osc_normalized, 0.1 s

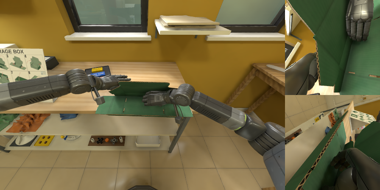R 562 -57 819, 59 3 -81, -3 100 2, 51, tips 15 14 124, 20 80 125, 4 80 125, -12 80 122, -28 82 109. L 585 145 884, 34 0 -94, -62 75 -23, 26, tips 55 -105 73, 26 -141 100, 5 -151 106, -18 -145 97, -39 -120 88. Base. Head 0 35. Camera 156 1 1277, 72 0 -69, 0 -100 0

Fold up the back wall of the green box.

[0.000, 0.000, 0.000, 0.000, 0.000, 0.000, -0.06, 0.000, 0.000, 0.000, 0.006, -0.004, 0.004, 0.000, 0.000, 0.000, 0.000, 0.000, 0.000, 0.000, 0.000, 0.000, 0.151, 0.006, 0.023, 0.000, 0.000, 0.000, 0.44, -0.008, 0.001, -0.001, 0.000, 0.000, 0.000, 0.000, 0.000, 0.000, 0.000, 0.000, 0.000, 0.000, 0.000, 0.000, 0.000, 0.000, 0.000, 0.000, 0.000]
